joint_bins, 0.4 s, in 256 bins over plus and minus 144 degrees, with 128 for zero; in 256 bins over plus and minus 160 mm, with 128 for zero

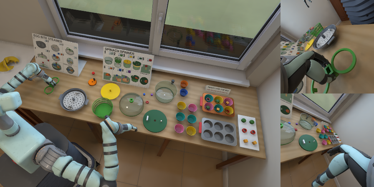R joints 19 83 11 126 105 -129 117, 421 -430 281, 0 -1 -100, 77 -64 0, 81, tips 13 -10 103, 18 89 104, 3 90 105. L joints 16 54 1 89 119 -100 -37, 435 387 48, -1 1 -100, -31 95 1, 26, tips 13 -19 104, 18 -57 105, 3 -58 105. Torso joints 227. Base. Camera 144 -679 1354, 44 27 -86, 57 -82 3

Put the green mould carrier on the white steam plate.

128 128 128 128 128 128 128 255 128 128 128 128 128 128 128 128 128 125 128 129 143 116 137 151 35 128 128 128 128 128 128 128 128 128 128 128 128 128
